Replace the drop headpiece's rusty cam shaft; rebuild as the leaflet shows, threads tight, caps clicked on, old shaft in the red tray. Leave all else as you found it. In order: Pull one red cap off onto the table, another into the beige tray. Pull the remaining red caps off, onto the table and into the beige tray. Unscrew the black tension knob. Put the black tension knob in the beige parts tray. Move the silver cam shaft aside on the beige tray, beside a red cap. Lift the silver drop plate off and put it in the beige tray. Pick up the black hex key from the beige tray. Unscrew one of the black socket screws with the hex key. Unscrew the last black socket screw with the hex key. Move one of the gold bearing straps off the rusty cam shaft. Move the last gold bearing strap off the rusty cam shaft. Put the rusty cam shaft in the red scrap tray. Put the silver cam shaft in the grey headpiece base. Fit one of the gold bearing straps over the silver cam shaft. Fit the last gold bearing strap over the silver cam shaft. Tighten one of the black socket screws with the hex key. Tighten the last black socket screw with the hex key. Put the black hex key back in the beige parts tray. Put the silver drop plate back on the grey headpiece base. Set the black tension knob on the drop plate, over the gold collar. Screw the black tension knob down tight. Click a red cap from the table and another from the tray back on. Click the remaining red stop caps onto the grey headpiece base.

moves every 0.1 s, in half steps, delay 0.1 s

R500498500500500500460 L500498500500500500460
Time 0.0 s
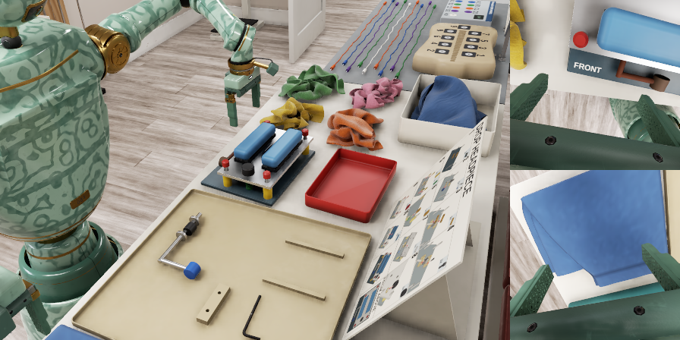C535 R409639347500600501550500587110e341604360 L486655545500600500449500414110e446584603

R504492509500486500460 L500484500500500500460
R509482524500462500460 L499464502500500500460
R515476541500436500460 L499448502500500500464
R520482556500414500500 L500440500
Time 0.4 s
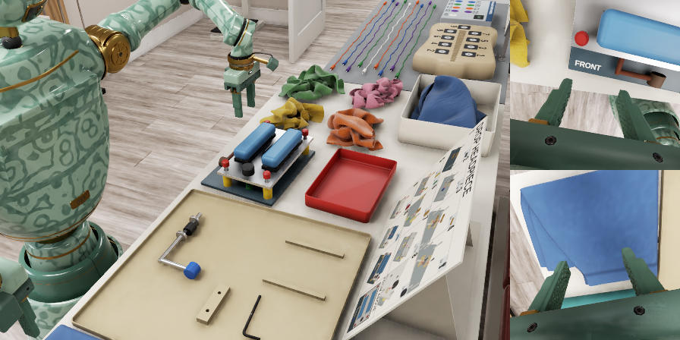C535 R411636352500600500526500597035e342602360 L485648545501600500449500414034e445580603

R523488563500402500500 L500442500
R525492564500396500500 L500448500
R527494565500396500500 L499464502e492484498
R527496565500396500500 L499484502
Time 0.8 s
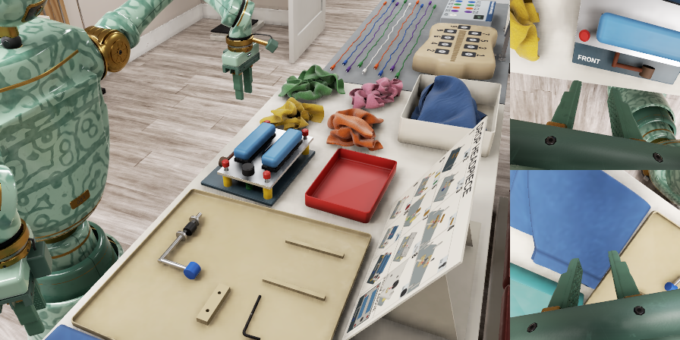C535 R416634366500600500452500588034e347599360 L485638545501600500449500414034e442573602

R525498564500396500500
R525498564501396498500
R525498564503396499500
R526498566500396500500
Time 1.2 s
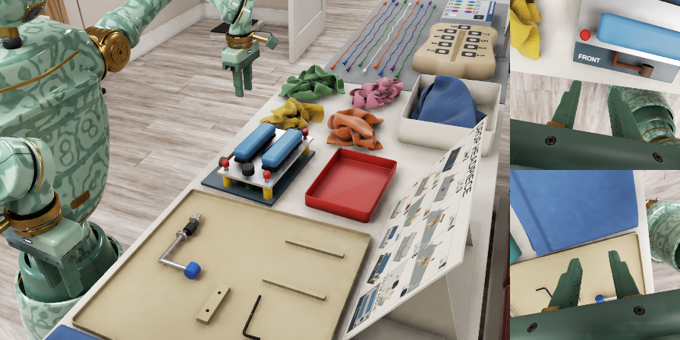C535 R422634379500600500404500529034e354597361 L485637545500600500449500414034e442573602

R526500566500396500500
R525500564500396500500
R525498564500398500500
R525498564501398498500
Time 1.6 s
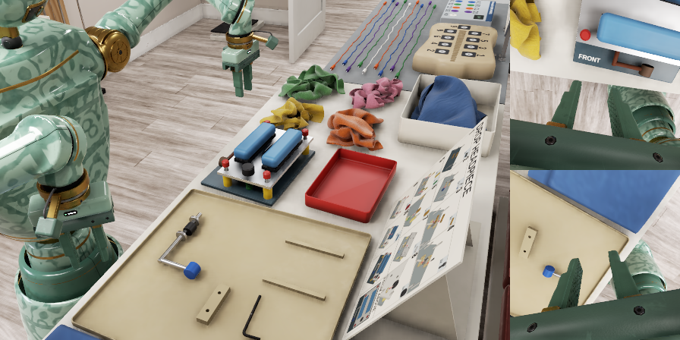C535 R427634393500600500411499454034e363593364 L485637545500600500449500414034e442573602

R527500565501396498500
R527498565500394500500
R525498564500396500500
R524498565500398500500
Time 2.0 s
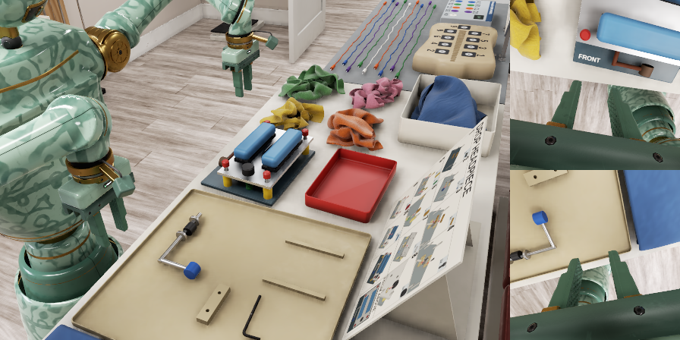C535 R433634407500600500468500405034e372589368 L486637545500600500449500414034e442573602

R524500565501396498500
R527500565501396498500
R525500564500396500500
R524500561500400500500
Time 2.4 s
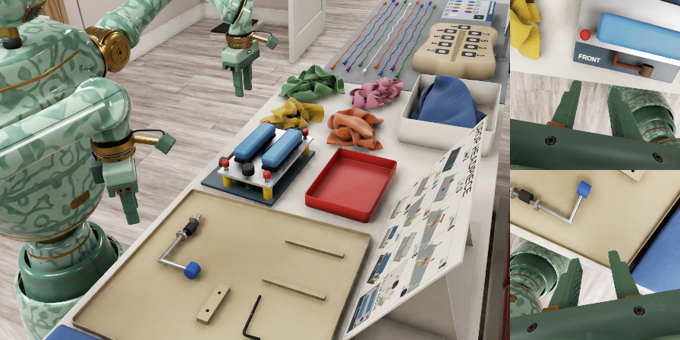C535 R439634421500600500544500410034e383585375 L485637545500600500449500414034e442573602

R519500553500414500500
R516500540501436498500
R508500526501460498500
R504500509500484500500
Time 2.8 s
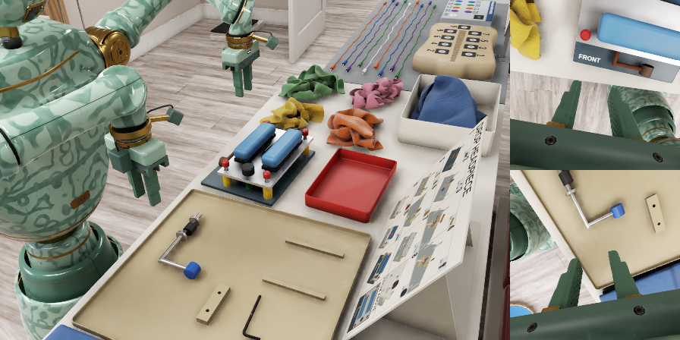C535 R442634430500600500581500442034e389583381 L486637545500600500449500414034e442573602

hold
hold
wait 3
R497498501
hold
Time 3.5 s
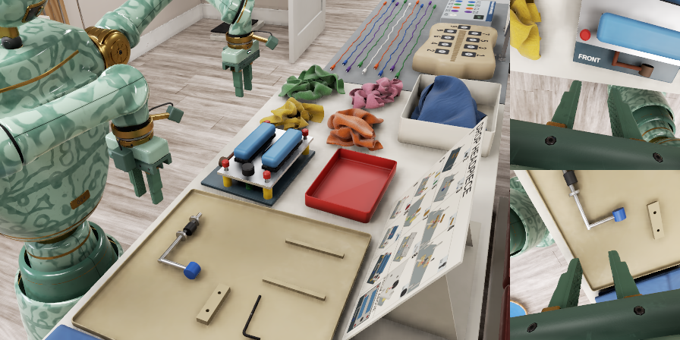C535 R442634430500600500582500443034e389583381 L486637545500600500449500414034e442574602

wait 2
L500498500
L501498498498500499500
L503500495495498497500
L508500491492498493500e494502506
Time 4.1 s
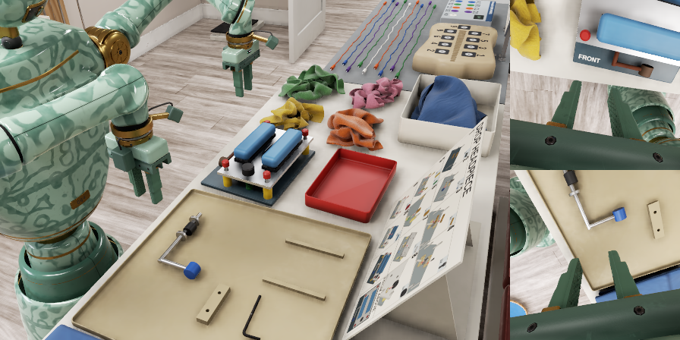C535 R442634430500600500582500443034e389583381 L486637544501600499449500414034e442574602

L512498488489498491500e491500507
L513498482484496488500e489504510
L518496478480496486500e488510512
L523494474477496484500e487512513
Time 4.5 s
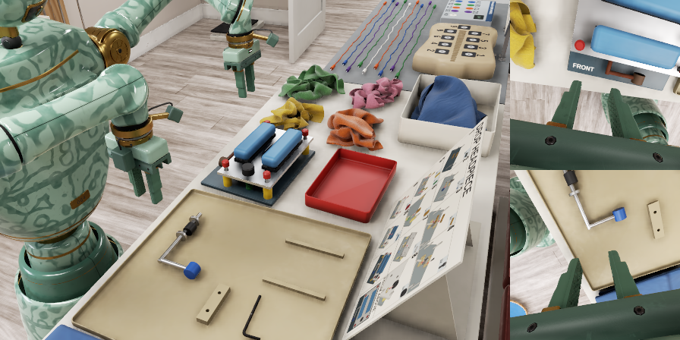C535 R442634430500600500582500443034e389582381 L489637541508599490451495413034e440575604

L526492469475496480500e486516515
L530486465471498478500e485518517
L532480461469500474500e486520515
L534472455465502472500e485522517
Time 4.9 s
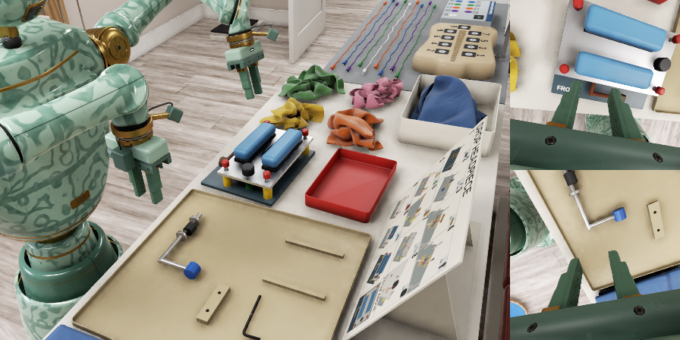C535 R442634430500600500582500443034e389583381 L495635534522593471452485414034e437579607

L535462449461504468500e485524517
L535452444460506462500e489530514
L536442440458510457500e492532514
L535430437460516450500e496534511
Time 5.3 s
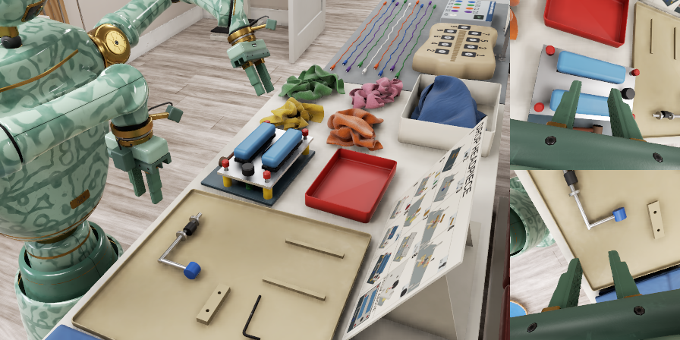C535 R442634430500600500582500443034e389582381 L502627523542574447443475421034e435585610

L528420433463522441500e503538507
L518414431467526434500e511540502
L503412432473530428500e515538498
L487416432479532425500
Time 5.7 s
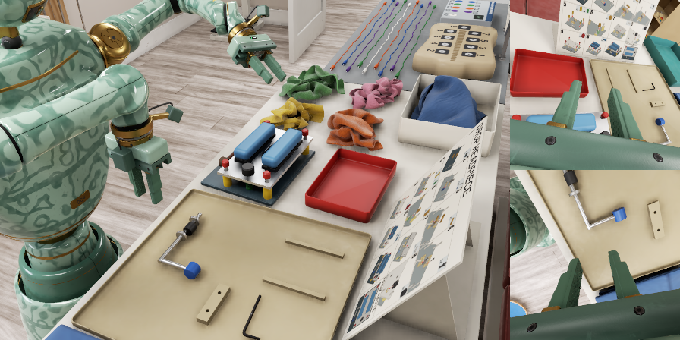C535 R442634430500600500582500443034e389583381 L508610509554536424422487438034e438593611

L468424432485534424500
L451430434489536424500
L433434432491540420500
L418444435491540420500
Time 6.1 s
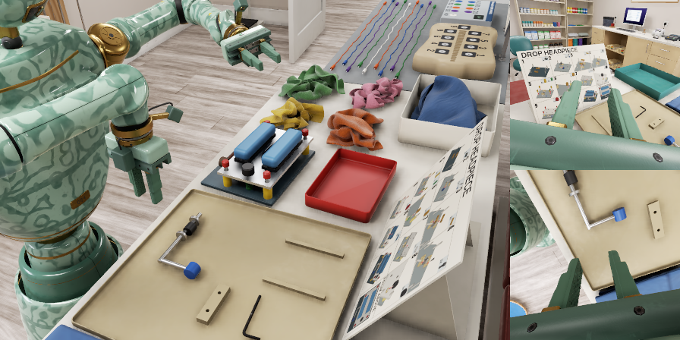C535 R442634430500600500582500443034e389583381 L500595495542500409413529459034e443600608

L401456439491544420500
L388472445494546420500e534522474
L377490453496548421500e534518469
L367504461495550418500e536516468
